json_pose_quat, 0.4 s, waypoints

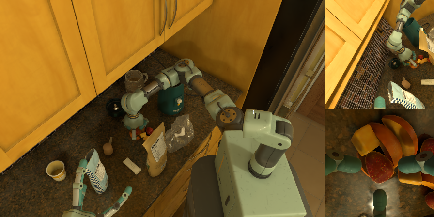R 421 -430 947, 1 -2 -100, -85 52 -2, 48, tips 0 -32 133, 28 16 133, -28 16 133. L 481 40 1415, -26 -96 -7, -94 26 -20, 142, tips 0 82 147, 71 -41 147, -71 -41 147. Base. Camera 332 348 2105, -4 -62 -78, -100 5 1
{"right": {"position": [0.421, -0.430, 0.947], "rotation": [0.002, 0.488, -0.873, 0.013], "gripper": 0.048, "thumb": [0.000, -0.032, 0.133], "index": [0.028, 0.016, 0.133], "middle": [-0.028, 0.016, 0.133]}, "left": {"position": [0.481, 0.040, 1.415], "rotation": [0.497, 0.387, -0.620, 0.467], "gripper": 0.142, "thumb": [0.000, 0.082, 0.147], "index": [0.071, -0.041, 0.147], "middle": [-0.071, -0.041, 0.147]}, "base": [0.000, 0.000, 0.000]}

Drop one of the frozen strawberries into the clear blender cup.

{"right": {"position": [0.421, -0.431, 0.932], "rotation": [0.002, 0.488, -0.872, 0.013], "gripper": 0.049, "thumb": [0.000, -0.032, 0.134]}, "left": {"position": [0.480, 0.040, 1.416], "rotation": [0.497, 0.386, -0.621, 0.468]}}
